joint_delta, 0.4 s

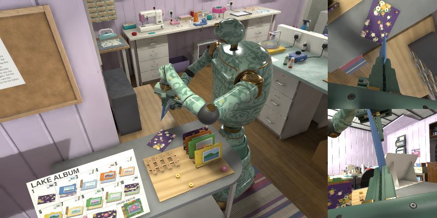R joints 42 36 -77 101 -127 -42 1, 438 13 170, 38 83 40, 86 -48 18, 1. L joints 94 37 -70 104 131 -120 -12, 484 133 270, 12 -17 -98, 86 -47 18, 2. Torso joints 342. Base. Camera 566 1094 936, -7 -81 -59, -99 13 -7

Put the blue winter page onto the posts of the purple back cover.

R502500499500499501501499 L505500499501505499503514 B500500500
